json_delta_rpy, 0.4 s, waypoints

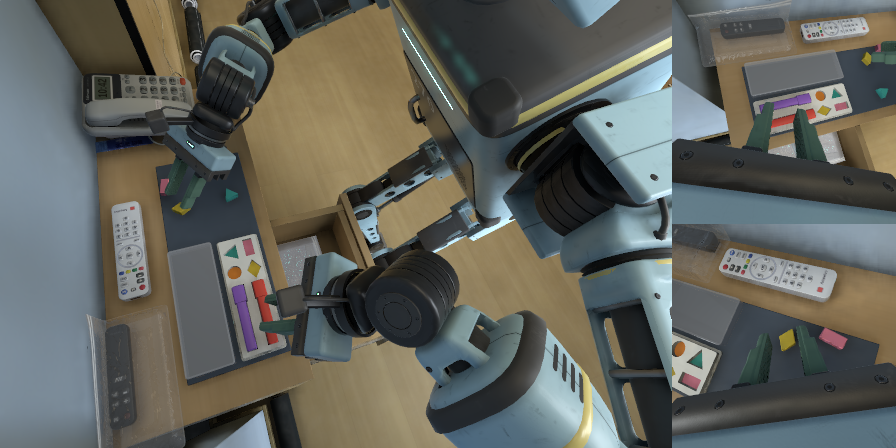R 571 -27 175, 57 33 -75, 51 -86 1, 31. L 467 245 267, 59 -27 -76, -42 -91 0, 25. Base. Camera 478 340 721, -26 -39 -88, -94 32 14

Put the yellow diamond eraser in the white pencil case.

{"right": {"position": {"x": 7.4, "y": 3.9, "z": -25.2}, "rotation": {"roll": 0.3, "pitch": 0.2, "yaw": 0.0}}, "left": {"position": {"x": 0.1, "y": 0.0, "z": -0.1}}, "base": {"forward": -0.2, "left": 0.0, "turn_left": 0.0}}
